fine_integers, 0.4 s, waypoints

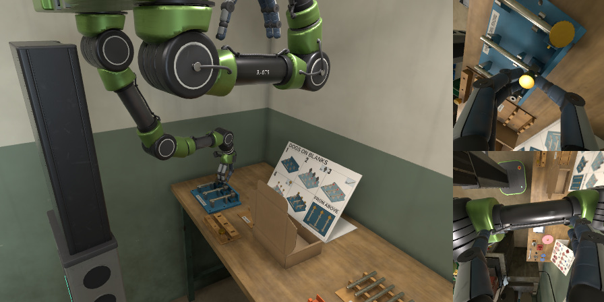R 261 -219 1630, 0 0 -100, 100 0 0, 126, tips 0 -75 146, 12 74 147, -12 74 147. L 580 299 939, -23 -7 -97, 93 29 -24, 17, tips 0 18 145, 12 -16 146, -12 -15 146. Base. Camera -189 -737 1642, 55 74 -39, 80 -60 0
26108,-21886,163030,22216,22207,17,12610,0,-7484,14559,1152,7362,14675,-1151,7362,14675,57967,29889,93938,-17659,-24055,2926,1671,0,1808,14479,1152,-1595,14597,-1152,-1550,14591,0,0,0

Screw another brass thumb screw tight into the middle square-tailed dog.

26059,-21830,163046,22212,22203,32,12610,0,-7483,14560,1151,7360,14675,-1151,7360,14675,57967,29889,93938,-14274,-26490,3229,2215,0,2165,14509,1152,-1963,14648,-1151,-1912,14639,-10,10,8
